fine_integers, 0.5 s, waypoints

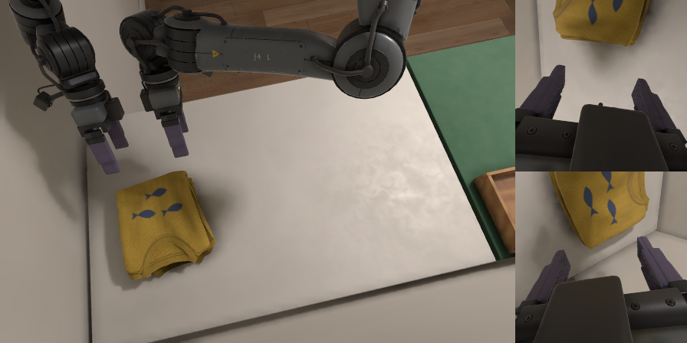R 388 -149 180, 51 24 -83, 72 41 56, 89. L 319 -30 180, 50 23 -83, -72 -42 -55, 89. Base. Camera 540 222 764, -31 -12 -94, -27 96 -3
38845,-14906,18010,13795,23492,6972,8917,31909,-2970,18026,-22639,13284,-4454,8887,0,0,0

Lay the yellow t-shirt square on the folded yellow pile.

38217,-12636,21456,15120,23916,5858,9317,32203,-167,21446,-23094,14488,-3414,9287,-2,4,0
